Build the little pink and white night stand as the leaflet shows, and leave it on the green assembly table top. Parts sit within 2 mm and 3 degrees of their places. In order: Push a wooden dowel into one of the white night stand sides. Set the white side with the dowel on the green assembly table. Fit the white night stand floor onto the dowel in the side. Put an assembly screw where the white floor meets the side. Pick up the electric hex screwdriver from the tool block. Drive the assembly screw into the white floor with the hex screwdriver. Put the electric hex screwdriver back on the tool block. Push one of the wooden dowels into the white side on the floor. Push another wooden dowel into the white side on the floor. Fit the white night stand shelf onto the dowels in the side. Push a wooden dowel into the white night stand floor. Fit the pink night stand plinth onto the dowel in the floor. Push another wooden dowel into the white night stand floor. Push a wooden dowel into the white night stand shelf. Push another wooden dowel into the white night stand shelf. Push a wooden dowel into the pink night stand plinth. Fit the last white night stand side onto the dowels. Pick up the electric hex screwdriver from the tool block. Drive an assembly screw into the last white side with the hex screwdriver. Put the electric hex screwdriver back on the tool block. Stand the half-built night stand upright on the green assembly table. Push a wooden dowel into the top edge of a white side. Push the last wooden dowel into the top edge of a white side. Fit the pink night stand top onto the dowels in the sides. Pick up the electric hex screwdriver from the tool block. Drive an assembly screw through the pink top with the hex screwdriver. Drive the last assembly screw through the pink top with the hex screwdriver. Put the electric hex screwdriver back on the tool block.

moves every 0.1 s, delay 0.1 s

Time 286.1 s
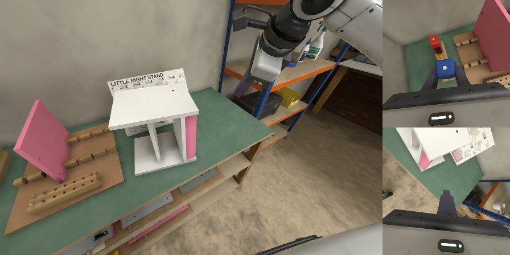C544 R533553352490588547533458585000e606526303 L306580304484584553596501527042e372561237 E485543

L554492503501519499500e509521500
L556494503500520499500e508519496
L556494503500520499500e502513486
L556493502500520499500e497507478
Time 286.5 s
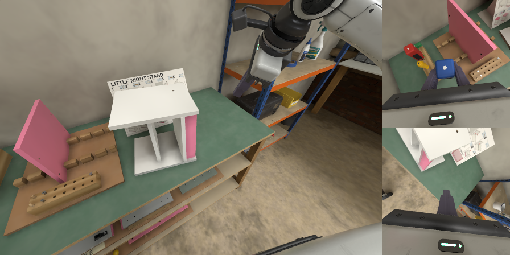C544 R533553352490588547533459585000e606526303 L329577306500583555600501499042e374569234 E485543

L557493501501520499500e495504476
L557494502501520499500e495501477
L557494503500520499500e494496479
L557494504500520499500e492491482
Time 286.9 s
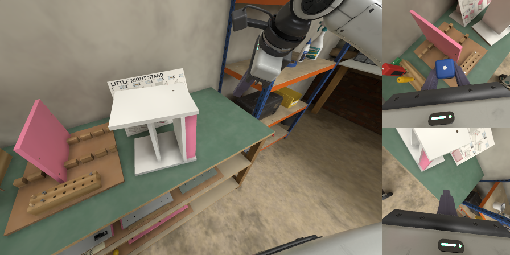C544 R533553352490588547533459585000e606526303 L351575307514583553596501473042e372569225 E485543

L558496506501520499500e492489485
L558499511501520499500e493487490
L556501515501518499500e493484498
L553504521501516499500e498491511
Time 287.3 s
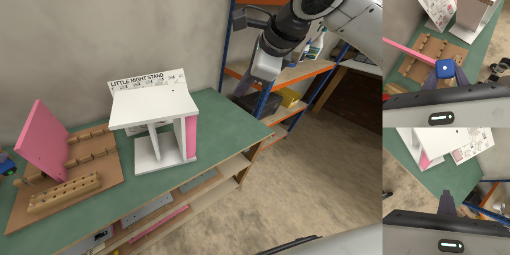C544 R533553352490588547533458585000e606526303 L376575311529583547585501447042e369564221 E485543

L550508526501514498500e505502526
L547511530501513499500
L543513530501512499500
L530516521500508499500
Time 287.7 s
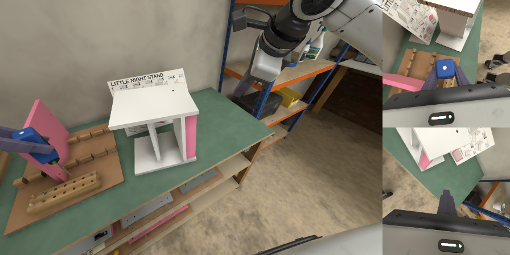C544 R533553352490588547533458585000e606526303 L398581324540583539571499430042e373566234 E485543

L516518511500504500500
L506512504
L501504501
hold
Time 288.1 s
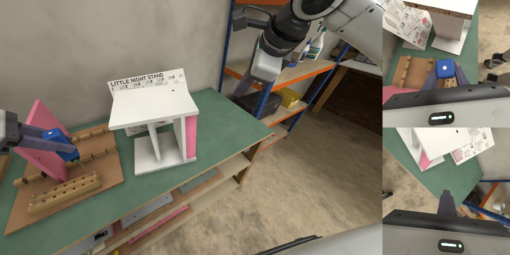C544 R533553352490588547533458585000e606526303 L400585326540583539570500428042e375569236 E485543

L500499500
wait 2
L500502500
L499504501501500499500
L499504500
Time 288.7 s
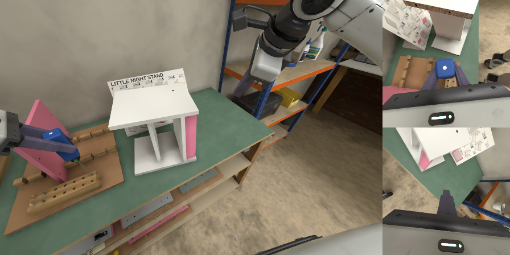C544 R533553352490588547533459585000e606526303 L400587327541582539570500428042e375569236 E485543

L500503500500500500500
L500501500
hold
hold
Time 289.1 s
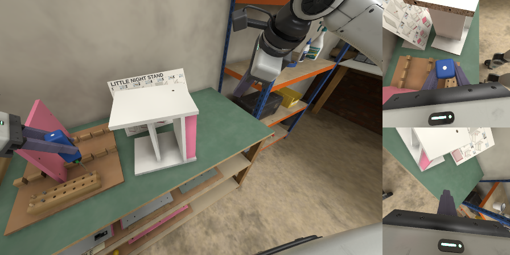C544 R533553352490588547533459585000e606526303 L400587327541582539570500428042e375570235 E485543

hold
L500501499
L500503499
L500505500
L500505500
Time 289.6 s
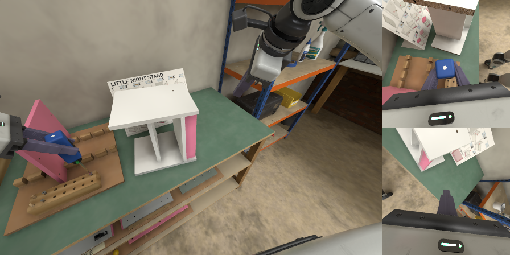C544 R533553352490588547533458585000e606526303 L400588327541582540570500428042e375570235 E485543

L500507499
L500508500
L500506500
L500503500
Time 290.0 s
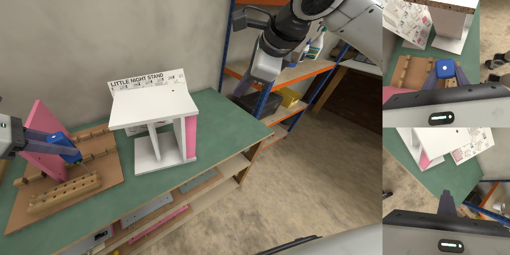C544 R533553352490588547533458585000e606526303 L400589327541582540570500428042e375571235 E485543

L500500500
hold
hold
hold
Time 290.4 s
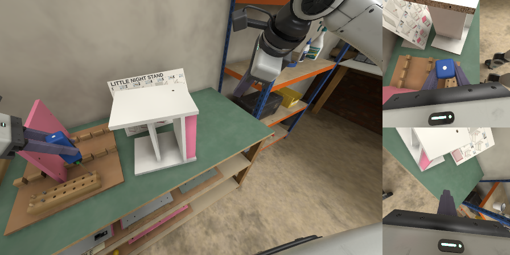C544 R533553352490588547533459585000e606526303 L400589327541582539570500428042e375570235 E485543

hold
L500485500
L500470500
L500463500
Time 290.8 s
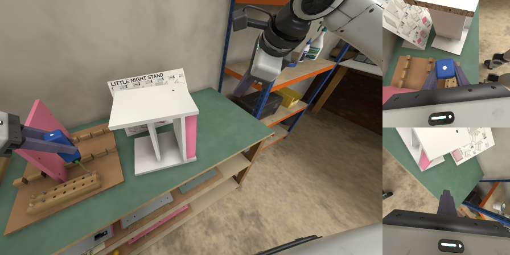C544 R533553352490588547533459585000e606526303 L400583326541582539570499428042e375568237 E485543

L501464500e495481510
L505460503500498500500e494476511
L508455506500496500500e494471512
L511452508501494500500e496468515
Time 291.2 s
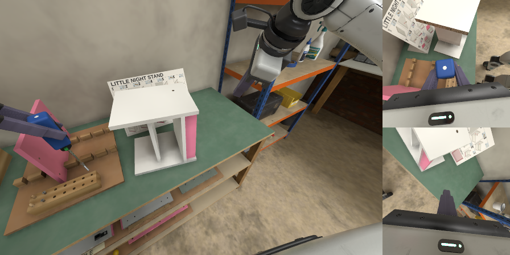C544 R533553352490588547533458585000e606526303 L402566328540583540572500430042e373557242 E485543

L512450509501493500500e498466516
L513450509501493500500e500463517
L513449509500494500500e503462517
L514449509501494500500e505458517
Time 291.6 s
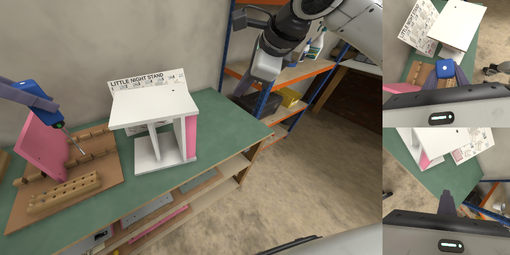C544 R533553352490588547533458585000e606526303 L408544332535583544579500438042e373541250 E485543

Re500499500 L514449510501493500500e507458513
L513449509501493500500e510460513
L513449509501493500500e514458514
L514449509501493500500e516456510
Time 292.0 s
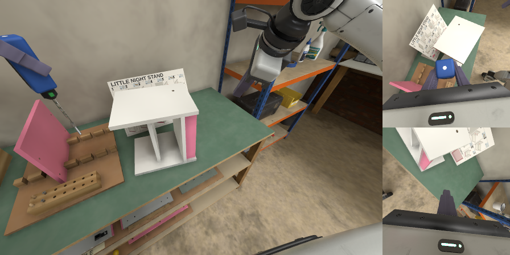C544 R533553352490588547533458585000e606526303 L413522336530583548585500447042e377523257 E485543

L513452509501494500500e517455506
L507469505501496500500e511472502
hold
hold
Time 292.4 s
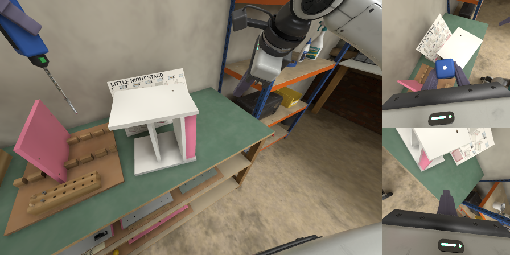C544 R533553352490588547533458585000e606526303 L417509338527582550588501452042e382510258 E485543

hold
B501500500
B510500500
B525500500
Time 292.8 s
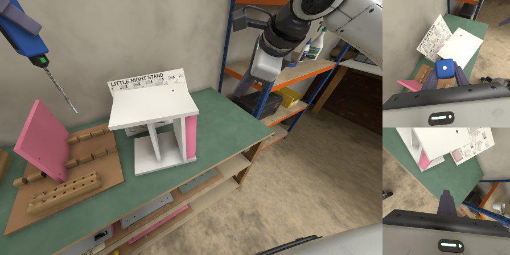C543 R533553352490587547533458585000e606526303 L417509338527582551588501452042e382511258 E485543

B540500500
B547500500
B544500500
B532500500
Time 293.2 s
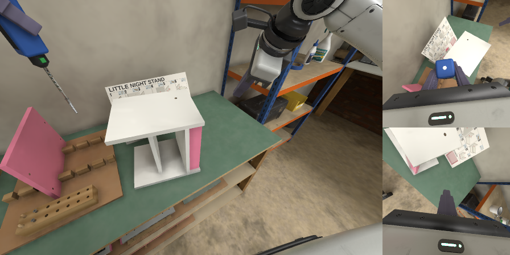C544 R533554352490588547533459585000e606526302 L417510338527582550588500452042e382511258 E485543

B515500500
B502500494
B498500482
B498500468
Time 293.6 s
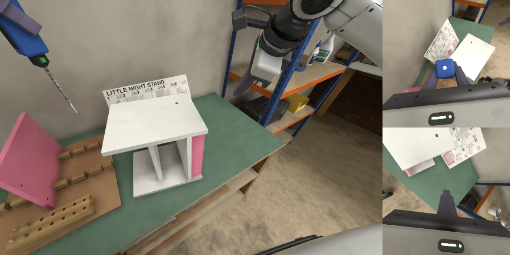C543 R533553352490588547533458585000e606526303 L417509338527582550588500452042e382511259 E485543

R502501501 L502500502 B499500455
L502500502 B499500444
B500500436
R501500499500501500500 L502498499 B500500430
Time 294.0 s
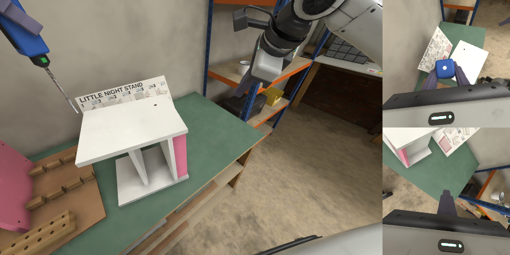C544 R533553352490588547533458585000e606526303 L417509339527582550588500452042e382511259 E485543

L501499500 B499500428
B499500429
B499500434
R500499500 B499500441
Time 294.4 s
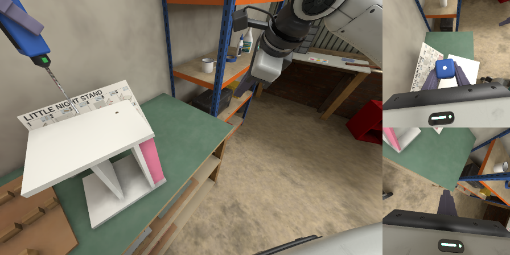C544 R533554352490588547534459585000e604526305 L417509339527582550588500452042e381511256 E485543

B499500451
L499499499 B500500463
R499500500 B500500476
L498499499
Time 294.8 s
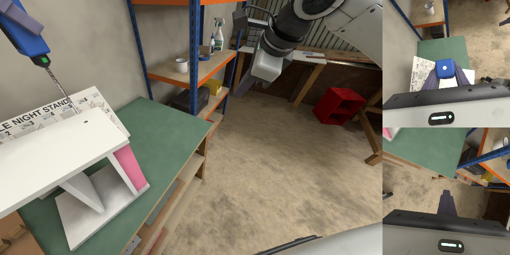C544 R533553352490588547534459585000e606526303 L417510339527582550588501452042e382511258 E485543

R498500500 L498499498
hold
hold
hold
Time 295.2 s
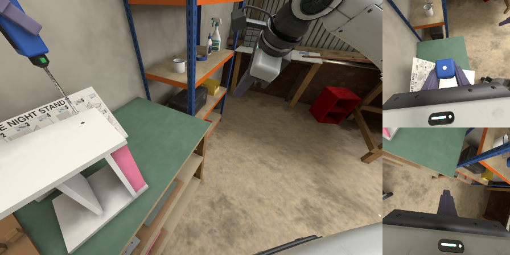C544 R533553352490588547534459585000e606526303 L417509338527582550588500452042e382511258 E485543

R478502489498495503500 L500510498
R454503477495490506500 L499518497
R445504473494489506500 L497514498
R446504473494489506500
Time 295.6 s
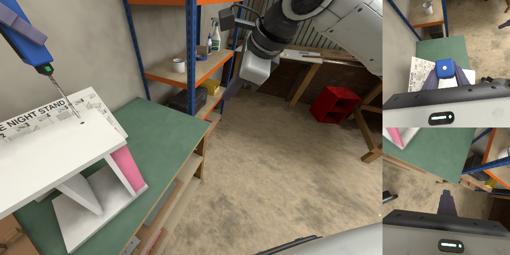C544 R517555344480589540526465590000e599526308 L417515338527582550588500452042e380515257 E485543

R448504473494489507500e475501515
R448504473494489508500e475500513
R447503473495489507500 L500499500500499500500
R447503473495488507500
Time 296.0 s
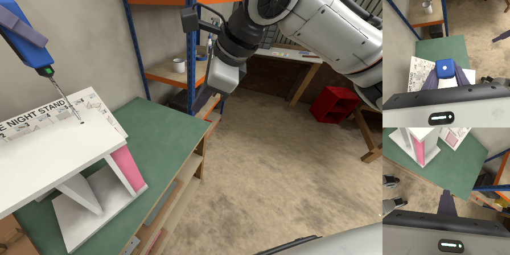C544 R494556332465589528514475596000e586526315 L417515338527582550588500452042e380515257 E485543

R448503473494488507500
R449503473494489507500
R448503473494489508500
R448503472494489508500 L500499499
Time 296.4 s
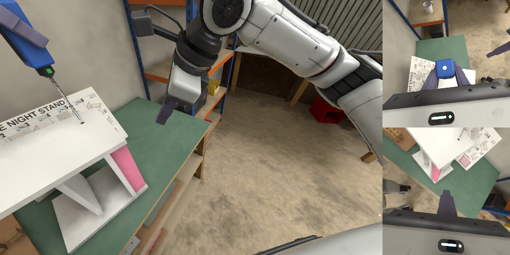C544 R468558319451586511497486599000e571529320 L417515338527582550588500453042e380515257 E485543

R448502472495489507500e464506505
R448502473495489507500e463505503
R449502473495489507500
R450503473494489507500
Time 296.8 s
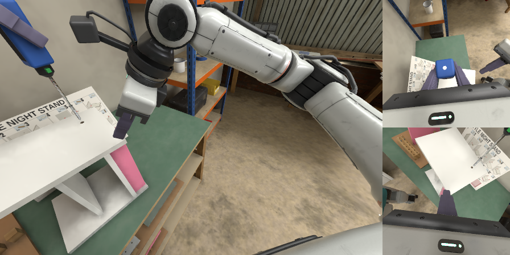C544 R448559308443582497483492598000e555532321 L417515338527582550588500453042e380515257 E485543

R449503472494489508500
R449502473495489508500
R450502473495489507500
R453503474495490507500
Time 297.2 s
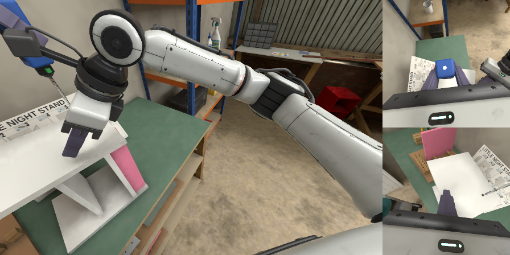C544 R426560296437575479467498594000e537538318 L417515338527582550588500453042e380515257 E485543

R466508482496493505500
R482512491498496503500
R493509497
R498504499
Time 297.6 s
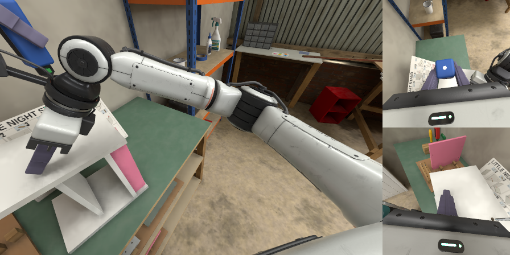C544 R415564290436571471460500592000e529542315 L417515338527582550588500453042e380515257 E485543

R499500500500500501500
hold
hold
hold
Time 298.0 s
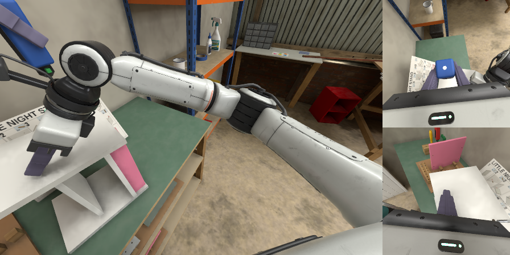C544 R415564291435570471460500592000e529543315 L417515338527582550588500453042e380515257 E485543

R501500500
hold
R500502500
R500506500e503499501
R500509500e503500501
R500508500e502504500
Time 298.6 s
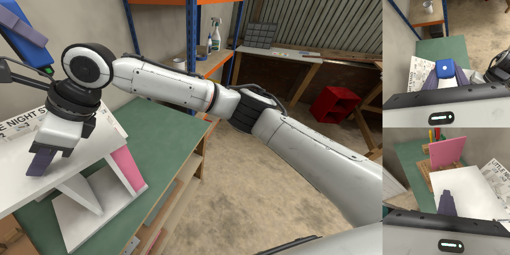C544 R415566291435570471460500592000e530543316 L417515338527582550588500453042e380515257 E485543

R500509499
hold
hold
R501509501
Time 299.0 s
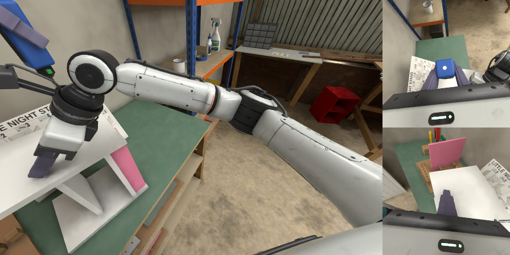C544 R415566291434569471460500592000e530544316 L417515338527582550588500453042e379515257 E485543

hold
L499501500
L498505501
L497508501499500500500
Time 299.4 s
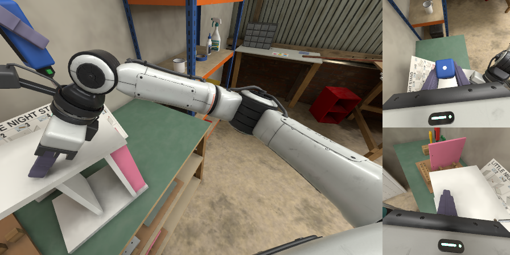C544 R415566291434569471460500592000e530544316 L417516338527582550588500453042e379516257 E485543

L498509501
L499511501
L500512500
L500512500
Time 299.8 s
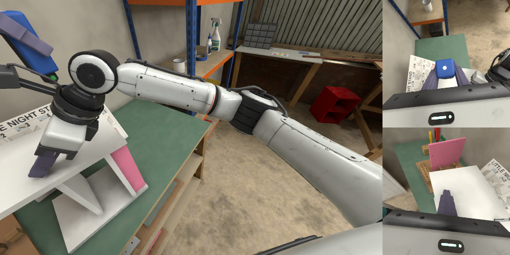C544 R415566291434569471460500592000e530544316 L416520338526583550588500453042e377519256 E485543

L499512500
L499510500
hold
L498509501
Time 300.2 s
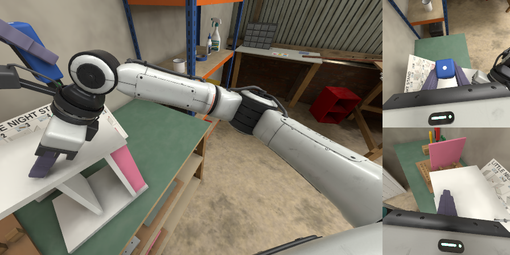C543 R415566291434569471460500592000e530544316 L416523338527582551588501453042e376521255 E485543

hold
L499510502
hold
hold
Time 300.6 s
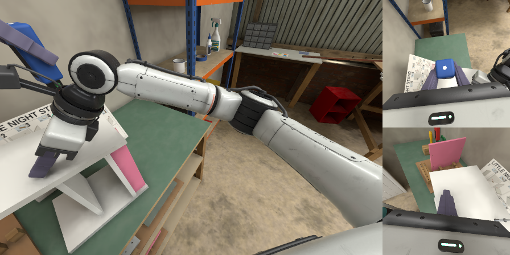C543 R415566291434569471460500592000e530544316 L416523338526582551588501453042e376521255 E485543

hold
L499509502
L500509502
L500509502
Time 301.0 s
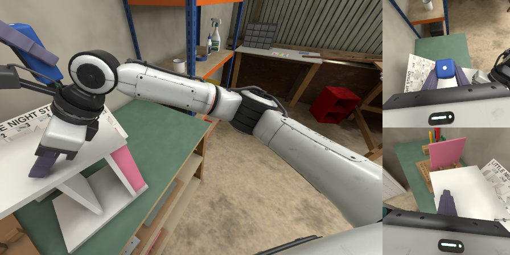C543 R415566291434569471460500592000e530544316 L416524338526582551588501453042e376521255 E485543

hold
L499509502
hold
hold
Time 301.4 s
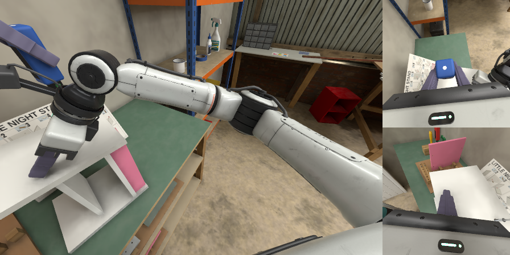C543 R415566291434569471460500592000e530544316 L416524338526582551589501454042e376521255 E485543

hold
L500508502
L500508502
hold
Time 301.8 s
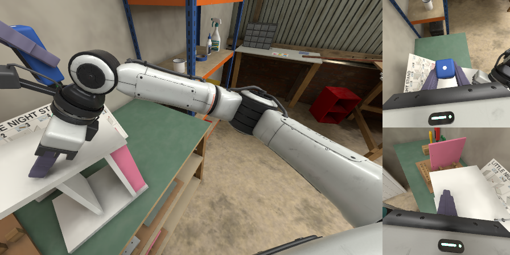C544 R415566291434569471460500592000e530544316 L416524338526582551589501454042e376521255 E485543

L500508501
hold
L499508502
L499508502
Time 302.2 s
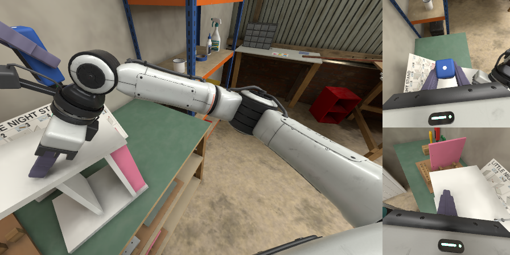C544 R415566291434569471460500592000e530544316 L416525338526582551589501454042e376521255 E485543

hold
hold
L500508501
hold
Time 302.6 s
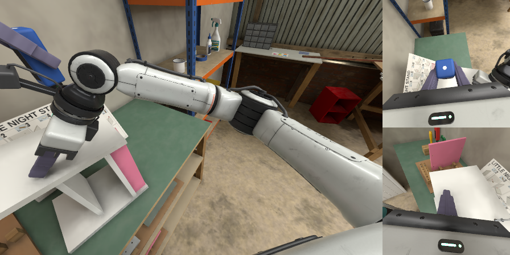C544 R415566291434569471460500592000e530544316 L416525338526582551589501454042e376522255 E485543

hold
L500508502
hold
hold
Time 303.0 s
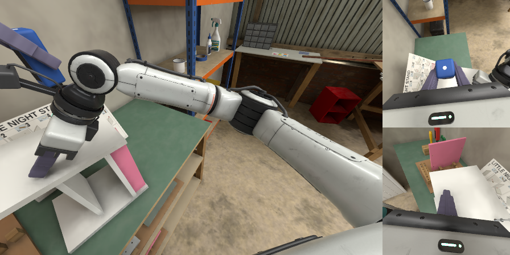C544 R415566291434569471460500592000e530544316 L416525338525582551589501454042e376522255 E485543

hold
L500507501
L500507501
hold
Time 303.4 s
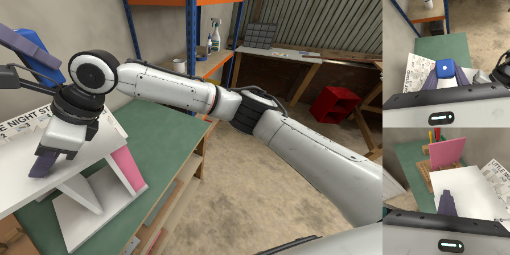C544 R415566291434569471460500592000e530544316 L416526338525582551589501454042e376522255 E485543

hold
hold
hold
hold
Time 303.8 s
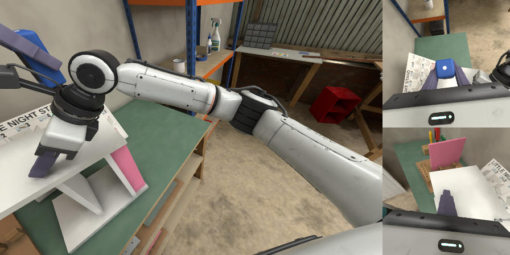C544 R415566291434569471460500592000e530544316 L416526338525582551589500455042e376522255 E485543

hold
hold
hold
hold
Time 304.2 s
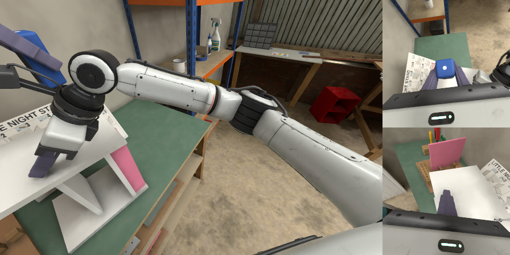C544 R415566291434569471460500592000e530544316 L416526338525583550589500455042e376522255 E485543

L500504501
L500504501
hold
L500505501
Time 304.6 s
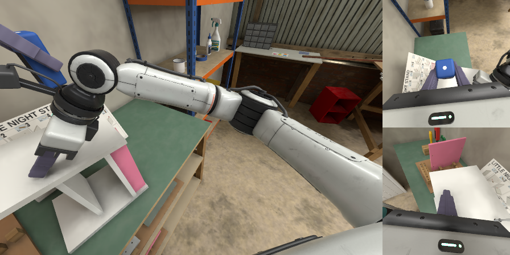C544 R415566291434569471460500592000e530544316 L416527338525583550589500455042e376522255 E485543

hold
hold
L500505501
hold
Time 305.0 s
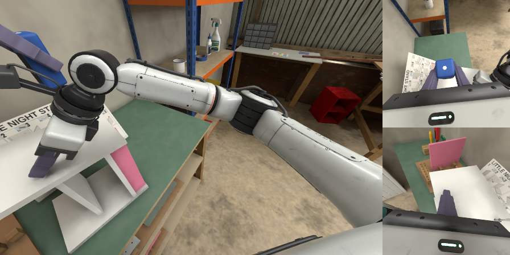C544 R415566291434569471460500592000e530544316 L416527338525583550589500455042e375523255 E485543

L500505501
L500506501
hold
L500506501
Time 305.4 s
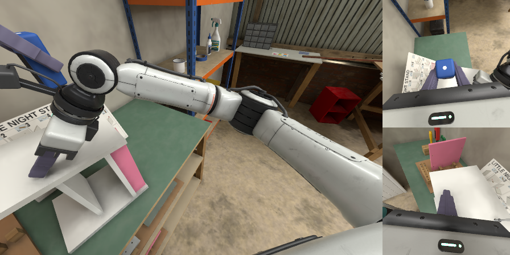C544 R415566291434569471460500592000e530544316 L416527338525582551589500455042e375523254 E485543

hold
L500506501
L500507501
hold
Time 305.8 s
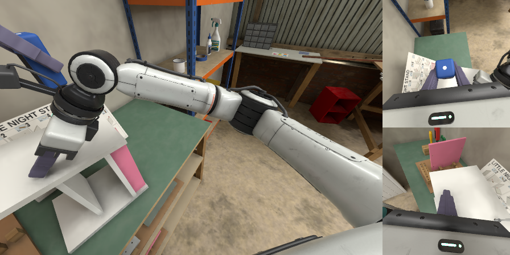C544 R415566291434569471460500592000e530544316 L416527338525582551589500455042e375523254 E485543

hold
L500507501
hold
L500508501
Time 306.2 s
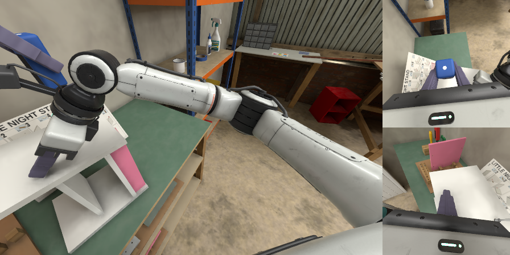C544 R415566291434569471460500592000e530544316 L416527338525582551589500455042e375523254 E485543

hold
hold
L501508502
hold
